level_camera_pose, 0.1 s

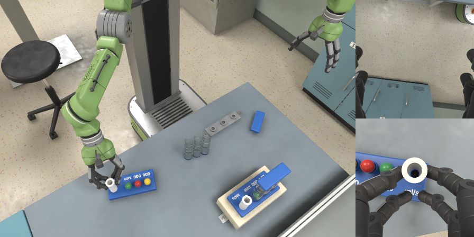R -213 802 304, 18 88 -44, -92 -1 -40, 19, tips 18 -18 147, 18 18 147, -18 11 145, -18 -12 145. L 470 660 705, 0 100 -4, -64 3 76, 126, tips 18 74 147, 18 -74 147, -18 -74 147, -18 74 147. Camera 867, 0 83 56, 100 0 0
R447700326518588456408499460019t500500500i500500500m500500500r500500500 L617665426500600496436503576126t500500500i500500500m500500500r500500500

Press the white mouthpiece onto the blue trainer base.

R447702326518588456408499460016t500501500i500499500m500499500r500501500
